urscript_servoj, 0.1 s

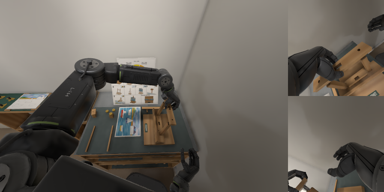R joints -34 21 -41 118 71 67 27, 311 -140 211, 93 29 21, 32 -94 -12, 36, tips 13 15 105, 18 64 105, 3 63 105, -11 64 102, -23 66 92. L joints 93 22 -102 90 100 -54 -7, 491 -24 272, -14 17 -98, -27 94 20, 27, tips 13 -19 105, 18 -58 106, 4 -58 106, -10 -58 102, -23 -54 92. Torso joints 851. Base. Head 17 46. Camera 130 23 722, 66 20 -72, 29 -96 0
servoj([-0.5955, 0.3659, -0.7127, 2.0619, 1.2440, 1.1736, 0.4666]) # right
rq_move(142) # right
set_thumb([0.013, 0.015, 0.105]) # right
set_index([0.018, 0.064, 0.105]) # right
set_middle([0.003, 0.063, 0.105]) # right
set_ring([-0.011, 0.064, 0.102]) # right
set_little([-0.023, 0.066, 0.092]) # right
servoj([1.6178, 0.3767, -1.7834, 1.5748, 1.7525, -0.9410, -0.1264]) # left
rq_move(171) # left
set_thumb([0.013, -0.019, 0.105]) # left
set_index([0.018, -0.058, 0.106]) # left
set_middle([0.004, -0.058, 0.106]) # left
set_ring([-0.010, -0.058, 0.102]) # left
set_little([-0.023, -0.054, 0.092]) # left
set_torso([0.851])
set_base([0.000, 0.000, 0.0000])
set_head([0.2903, 0.8067])

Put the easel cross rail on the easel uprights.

servoj([1.6032, 0.3820, -1.7910, 1.5773, 1.7396, -0.9281, -0.1297]) # left
rq_move(217) # left
set_thumb([0.014, -0.042, 0.098]) # left
set_index([0.017, -0.044, 0.102]) # left
set_middle([0.004, -0.052, 0.104]) # left
set_ring([-0.010, -0.055, 0.101]) # left
set_little([-0.023, -0.053, 0.092]) # left
